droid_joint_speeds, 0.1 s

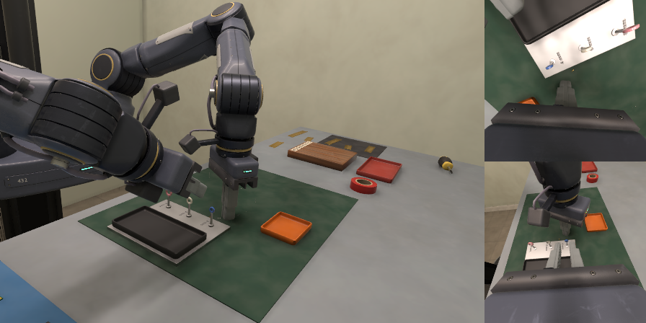R joints 12 69 47 64 -11 60 -84, 573 64 900, -16 79 -59, 98 19 0, 16. L joints 19 57 41 81 121 -69 -69, 555 168 814, 0 0 -100, -95 31 0, 0. Torso joints 459. Camera 958 -243 1125, -64 69 -34, 71 70 9

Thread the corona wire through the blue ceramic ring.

[0.00, 0.00, 0.00, 0.00, 0.00, 0.00, 0.00, 0.85, 0.00, 0.00, 0.00, 0.00, 0.00, 0.00, 0.00, 1.00, 0.000]
